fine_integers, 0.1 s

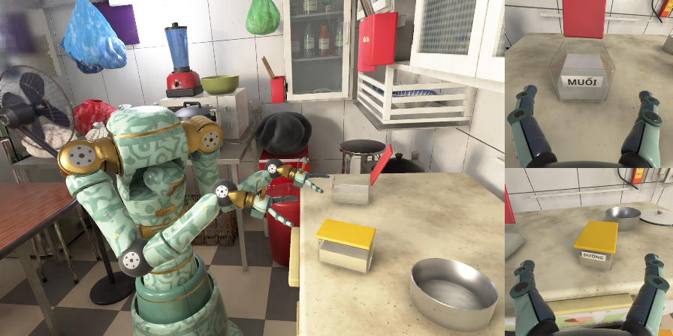R 424 194 106, 73 64 -25, 66 -75 0, 83, tips 0 -61 89, 0 61 90. L 293 450 51, 83 50 -23, 52 -86 0, 83, tips 0 58 91, 0 -57 91. Camera 884 -234 461, -77 53 -36, 59 80 -8
42353,19431,10649,-20489,-7736,-15922,8320,0,-6134,8908,0,6077,9010,29263,45046,5078,-21491,-5997,-17054,8320,0,5814,9139,0,-5737,9146

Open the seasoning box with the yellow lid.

42651,20278,7667,-21404,-6221,-16913,8320,0,-5822,9135,0,5777,9210,29076,43604,7872,-22341,-4691,-17707,8320,0,5862,9078,0,-5823,9165
